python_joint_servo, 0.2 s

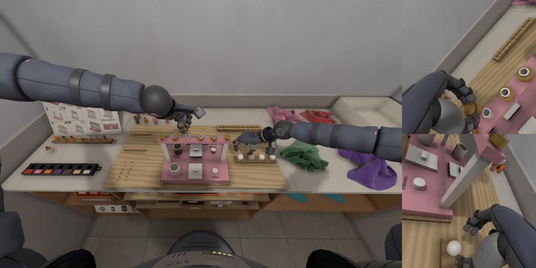R joints 91 57 -118 101 103 -28 -27, 513 -209 902, 0 0 -100, 51 86 0, 42, tips 15 18 124, 24 75 125, 7 76 125, -10 40 66, -22 39 60. L joints 117 34 -116 121 65 -59 81, 500 63 1078, 2 0 -100, -96 27 -2, 21, tips 16 -30 123, 23 -65 125, 6 -67 125, -10 -43 56, -22 -42 51. Torso joints 745. Base. Head 0 48. Camera 129 -1 1455, 67 0 -74, 0 -100 0
right.servo_j([1.585, 0.987, -2.060, 1.769, 1.792, -0.488, -0.470])
right.gripper.move(0.042)
right.move_thumb(0.015, 0.018, 0.124)
right.move_index(0.024, 0.075, 0.125)
right.move_middle(0.007, 0.076, 0.125)
right.move_ring(-0.010, 0.040, 0.066)
right.move_little(-0.022, 0.039, 0.060)
left.servo_j([2.051, 0.587, -2.021, 2.113, 1.131, -1.030, 1.422])
left.gripper.move(0.021)
left.move_thumb(0.016, -0.030, 0.123)
left.move_index(0.023, -0.065, 0.125)
left.move_middle(0.006, -0.067, 0.125)
left.move_ring(-0.010, -0.043, 0.056)
left.move_little(-0.022, -0.042, 0.051)
torso.move(0.745)
base.move(0.000, 0.000, 0.000)
head.move(0.001, 0.837)

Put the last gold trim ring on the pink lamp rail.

right.servo_j([1.581, 0.984, -2.063, 1.769, 1.780, -0.479, -0.462])
left.servo_j([2.019, 0.558, -2.021, 2.130, 1.087, -1.047, 1.487])
left.gripper.move(0.007)
left.move_thumb(0.016, -0.042, 0.120)
left.move_index(0.023, -0.060, 0.124)
left.move_middle(0.006, -0.061, 0.123)
left.move_ring(-0.010, -0.042, 0.056)
left.move_little(-0.021, -0.042, 0.051)
